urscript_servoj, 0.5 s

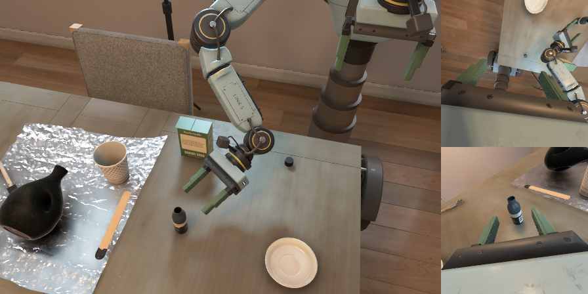R joints 71 34 -113 79 4 -77 -56, 612 -345 83, 76 -56 -34, -60 -80 -1, 69. L joints 119 0 -99 60 -60 97 -120, 472 -34 429, 0 0 -100, 0 -100 0, 110. Torso joints 291. Camera 1051 -162 824, -63 -17 -76, -26 97 -1
servoj([1.2454, 0.6018, -1.9688, 1.3869, 0.0742, -1.3524, -0.9860]) # right
rq_move(94) # right
servoj([2.0832, -0.0069, -1.7225, 1.0448, -1.0521, 1.7000, -2.0942]) # left
rq_move(0) # left
set_torso([0.291])

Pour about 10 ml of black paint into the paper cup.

servoj([1.2197, 0.5719, -1.9677, 1.2957, 0.0675, -1.2970, -0.9771]) # right
rq_move(110) # right
servoj([2.0819, -0.0082, -1.7229, 1.0415, -1.0524, 1.7006, -2.0962]) # left
